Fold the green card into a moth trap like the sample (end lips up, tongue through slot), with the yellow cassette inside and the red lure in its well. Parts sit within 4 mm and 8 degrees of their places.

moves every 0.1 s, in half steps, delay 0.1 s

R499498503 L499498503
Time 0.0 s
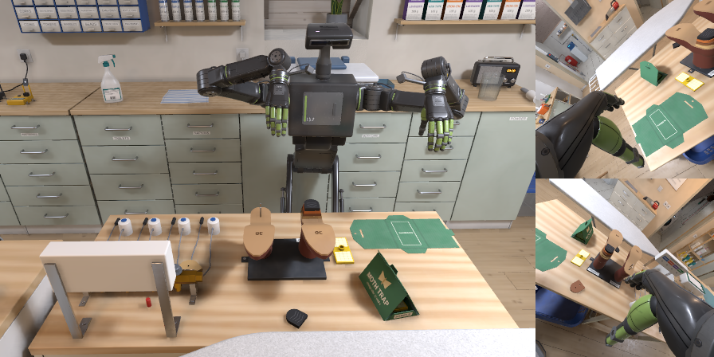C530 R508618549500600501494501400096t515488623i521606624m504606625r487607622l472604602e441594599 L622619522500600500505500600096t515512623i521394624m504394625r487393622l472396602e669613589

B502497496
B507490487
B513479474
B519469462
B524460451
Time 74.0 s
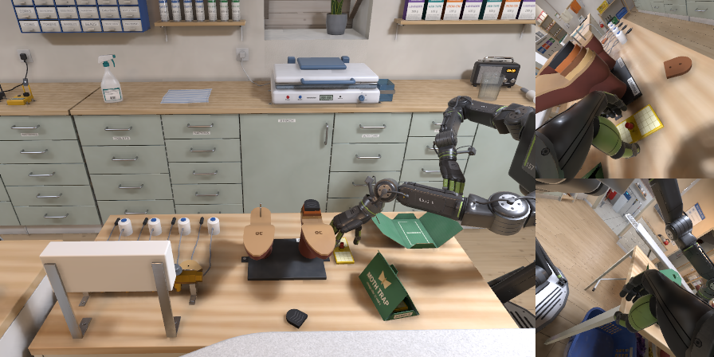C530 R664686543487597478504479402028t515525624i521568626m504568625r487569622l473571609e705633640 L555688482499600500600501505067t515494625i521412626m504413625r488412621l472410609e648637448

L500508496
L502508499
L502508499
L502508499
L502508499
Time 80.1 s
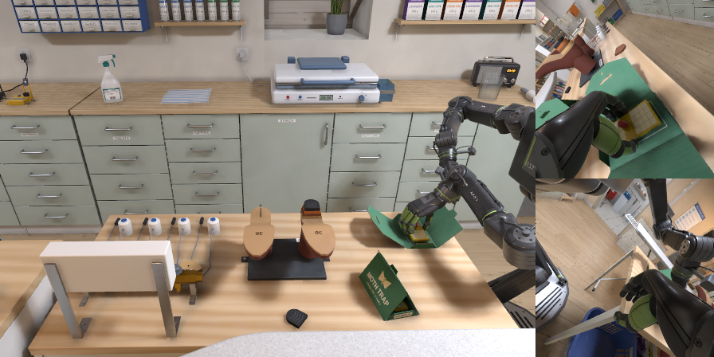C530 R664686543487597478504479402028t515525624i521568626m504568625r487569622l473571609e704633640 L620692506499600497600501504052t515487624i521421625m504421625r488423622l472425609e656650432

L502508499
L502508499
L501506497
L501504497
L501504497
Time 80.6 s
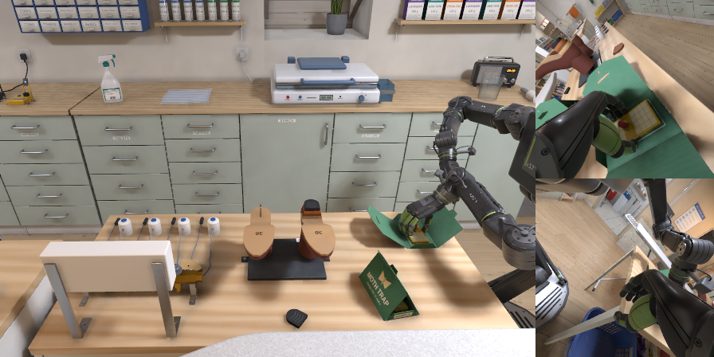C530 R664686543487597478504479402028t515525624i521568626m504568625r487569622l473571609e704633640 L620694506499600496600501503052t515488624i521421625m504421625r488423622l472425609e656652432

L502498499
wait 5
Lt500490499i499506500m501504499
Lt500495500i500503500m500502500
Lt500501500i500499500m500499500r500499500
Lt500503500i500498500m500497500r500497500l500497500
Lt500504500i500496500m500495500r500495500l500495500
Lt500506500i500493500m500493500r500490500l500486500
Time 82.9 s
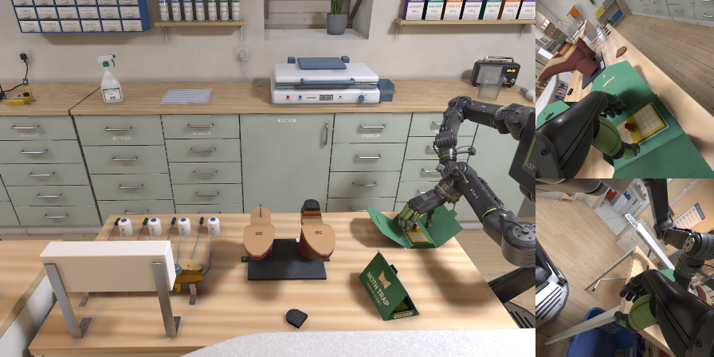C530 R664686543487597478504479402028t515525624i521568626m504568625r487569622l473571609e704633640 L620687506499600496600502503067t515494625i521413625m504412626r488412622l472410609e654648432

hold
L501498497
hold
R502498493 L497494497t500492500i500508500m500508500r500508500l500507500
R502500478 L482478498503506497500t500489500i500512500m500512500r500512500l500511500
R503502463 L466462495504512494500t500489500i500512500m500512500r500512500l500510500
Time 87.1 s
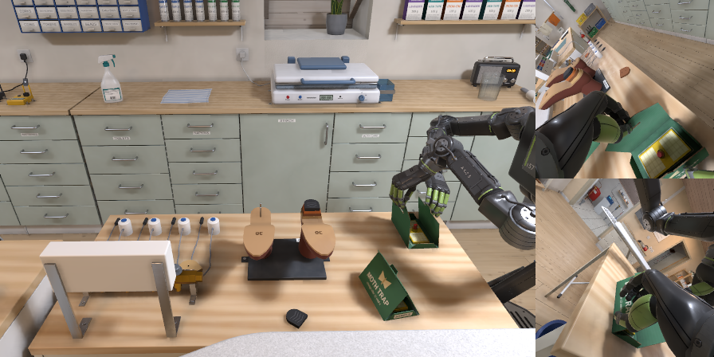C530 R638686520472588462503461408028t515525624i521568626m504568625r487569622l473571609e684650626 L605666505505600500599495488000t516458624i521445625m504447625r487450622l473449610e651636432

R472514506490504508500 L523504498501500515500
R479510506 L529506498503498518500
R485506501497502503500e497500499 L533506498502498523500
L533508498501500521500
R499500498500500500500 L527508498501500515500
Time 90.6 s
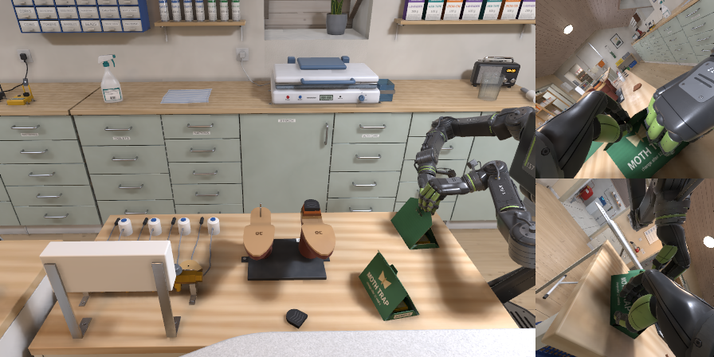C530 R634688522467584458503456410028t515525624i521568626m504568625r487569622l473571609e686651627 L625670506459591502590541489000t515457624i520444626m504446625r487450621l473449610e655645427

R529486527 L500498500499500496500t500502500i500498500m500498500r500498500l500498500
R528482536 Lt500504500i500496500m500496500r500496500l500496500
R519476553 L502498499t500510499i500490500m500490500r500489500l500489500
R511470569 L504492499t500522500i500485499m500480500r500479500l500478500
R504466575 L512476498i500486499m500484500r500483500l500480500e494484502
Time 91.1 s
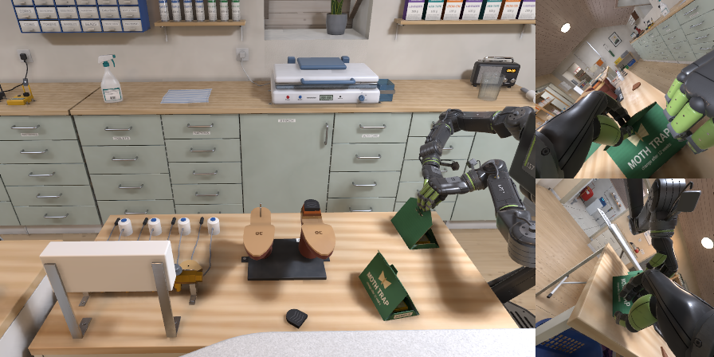C530 R641683535467584458503456410028t515525624i521568626m504568625r487569622l473571609e699643636 L625670506461592501591539488019t515468624i520434626m504435626r487438621l472437610e655645427

R506466573 L517458494501500502500e492476503
R507468564 L518444479t500504500i500497500r500494500l500495499e496472489
R506474551 L515436460e502466471
R502484529 L511430443e512462451
L505430434e520460439
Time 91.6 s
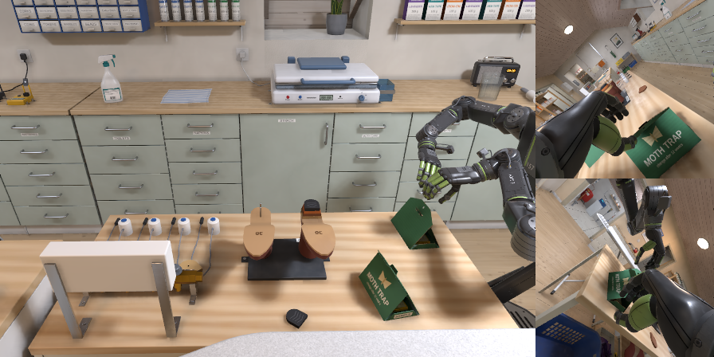C530 R642676551467584458503456410028t515525624i521568626m504568625r487569622l473571609e709632641 L629655499460592501591540488040t515481624i521425625m504426626r487425621l473423609e655636421

L501440440
L502454454
L504472475499500503500
hold
L501498497500500500500
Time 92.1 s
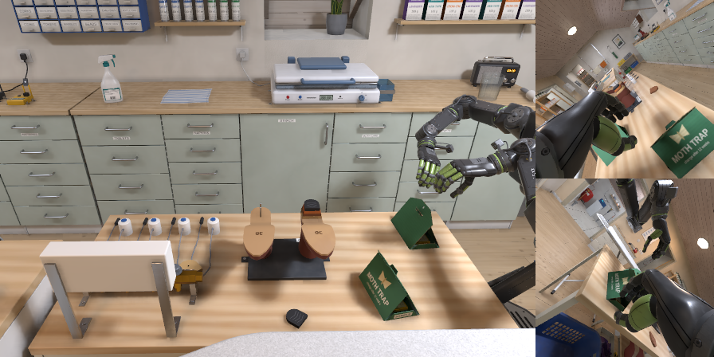C530 R642676551467585458503456410028t515525624i521568626m504568625r487569622l473571609e709632641 L629645489459591501590541488040t515481625i521425625m504426626r487425621l472423609e659631412

hold
hold
hold
hold
L502498499
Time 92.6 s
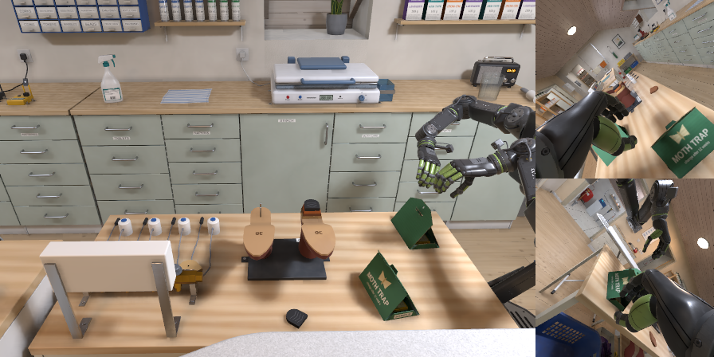C530 R642676551467585458503456410028t515525624i521568626m504568625r487569622l473571609e709632641 L629645489459591501591540488040t515481625i521425625m504426626r487425621l472423609e659631412

hold
hold
hold
hold
hold
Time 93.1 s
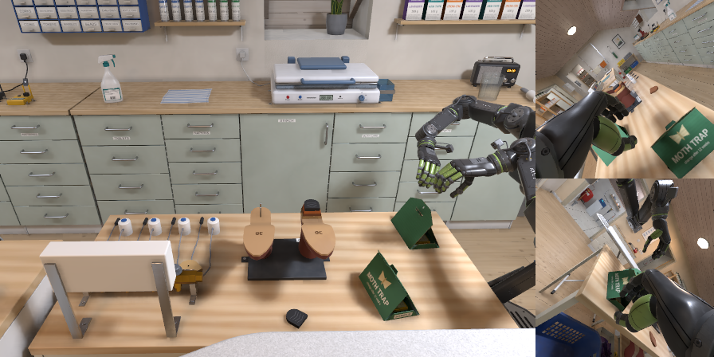C530 R642676551467585458503456410028t515525624i521568626m504568625r487569622l473571609e709632641 L629645489459591501591540488040t515481625i521425625m504426626r487425621l472423609e659631412

done
